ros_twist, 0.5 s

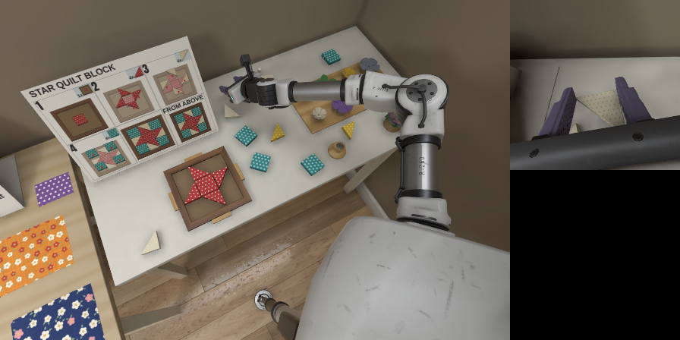R 720 532 68, 41 70 -59, 87 -50 1, 51. Base. Camera 143 273 814, 38 10 -92, 32 -95 3

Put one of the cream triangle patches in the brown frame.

twist: {linear: {x: -0.208, y: -0.047, z: 0.013}, angular: {x: 0.01, y: 0.01, z: 0.73}}
gripper: {position: 0.041}
cmd_vel: {linear: {x: 0.000, y: 0.000}, angular: {z: 0.000}}
